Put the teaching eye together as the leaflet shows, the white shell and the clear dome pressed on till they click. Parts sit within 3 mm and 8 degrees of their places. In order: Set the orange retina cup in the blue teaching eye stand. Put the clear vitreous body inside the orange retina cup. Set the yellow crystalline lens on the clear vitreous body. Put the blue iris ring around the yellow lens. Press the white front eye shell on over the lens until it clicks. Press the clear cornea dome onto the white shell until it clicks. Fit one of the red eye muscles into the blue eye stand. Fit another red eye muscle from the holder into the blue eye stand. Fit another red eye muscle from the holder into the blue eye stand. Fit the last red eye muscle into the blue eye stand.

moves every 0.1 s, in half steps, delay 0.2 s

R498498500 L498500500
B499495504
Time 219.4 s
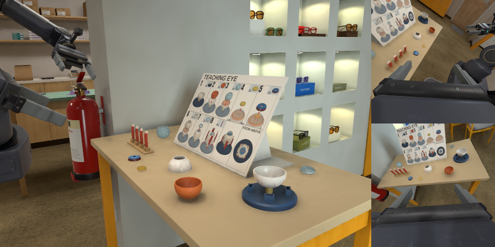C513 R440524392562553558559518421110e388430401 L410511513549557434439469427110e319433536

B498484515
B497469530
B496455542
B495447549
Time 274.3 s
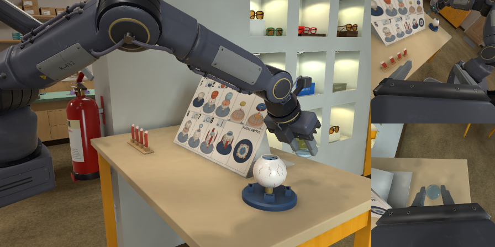C513 R573557425551576540561500421039e480480368 L416511498564557449459469414110e322433496

R424446453e433448447
R421460458e435460447
R433494468
R452522480
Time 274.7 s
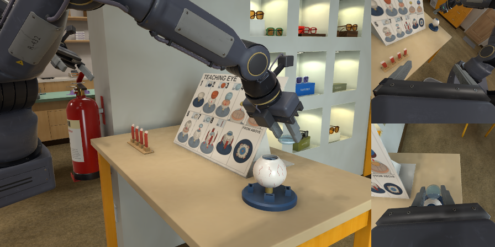C513 R557546415551576539562499421039e465467357 L416511498564557449459469414110e322433496

R472530491
R487524496
R494512499
R496502501
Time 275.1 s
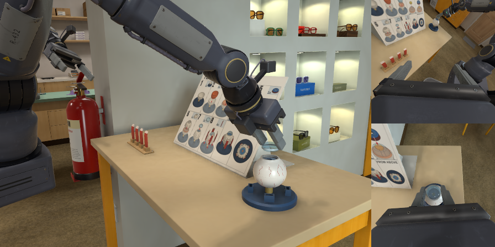C513 R551551412551576540562500421039e463467354 L416511498564557449459469414110e322432496

hold
hold
hold
R498508498
R498516498
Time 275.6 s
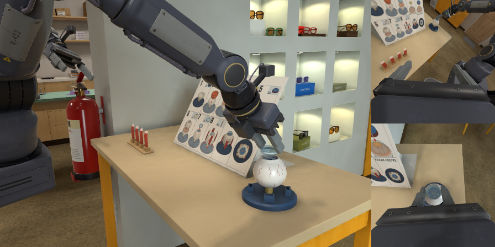C513 R551552412551576540562500421039e463467354 L416511498564557449459469414110e322432496

R498516498
R498512498
R498510498
R496514499
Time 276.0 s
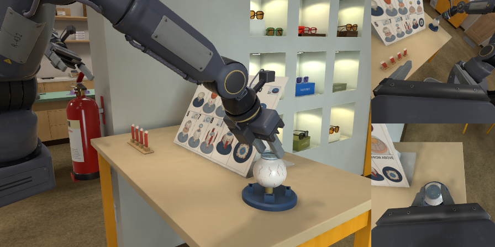C513 R551555412551576540562500421039e464469354 L416511498564557449459469414110e322432496

R496518499
R496520499
hold
R496520499
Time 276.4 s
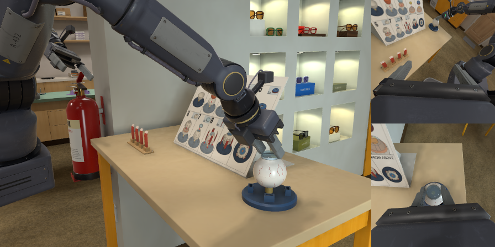C513 R551555412552575540562499421039e464469354 L415511498565557449459469414110e322432496

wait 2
R496512499
R496504499
R496500501
R496496501
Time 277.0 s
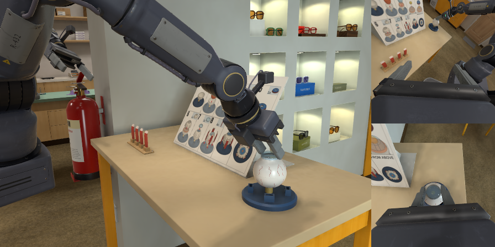C513 R551555412552576540562500421039e464469353 L415511498565557449459469414110e322433496

R496494501
hold
hold
R496496501
R496496501500500500512
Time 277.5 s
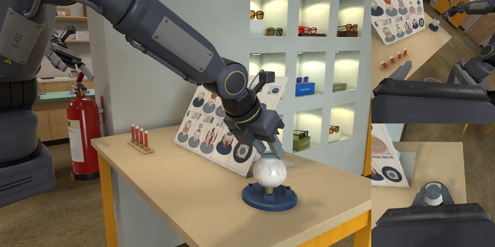C513 R551555412551576540562500421039e464469354 L416511498564557449459469414110e322433496

hold
hold
R498498498
hold
hold
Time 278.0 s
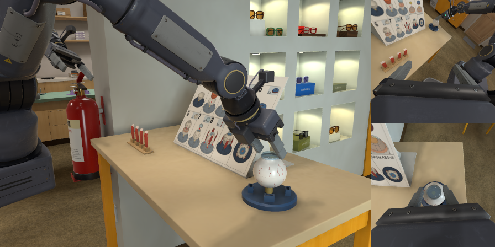C513 R551555412551576540562500421051e464469354 L416511498565557449459469414110e322432496

hold
R496478499
R493460505
R477454529499500504500
R460460556497502507479
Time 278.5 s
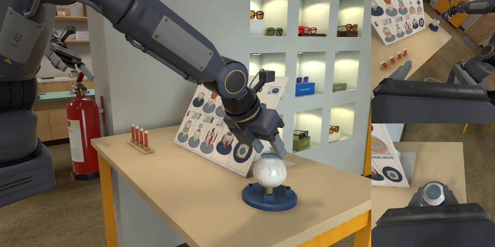C513 R551552412551576539562500421051e462467354 L416511498564557449459469414110e322432496

R449470575493504507500
R444476582494504509500
R444482583494504509500
R442488584494502509500
